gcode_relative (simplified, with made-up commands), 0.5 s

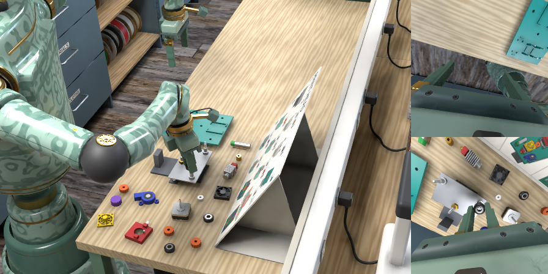R 467 -122 78, 11 5 -99, 42 -91 0, 24. L 432 317 151, 1 0 -100, -29 -96 0, 110. Base. Camera 563 -1274 1055, -3 79 -61, 100 -1 -6

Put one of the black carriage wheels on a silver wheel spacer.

T1 G91 G1 X-0.1 Y-0.1 Z-12.0 A0.0 B0.0 C0.0 S19.5
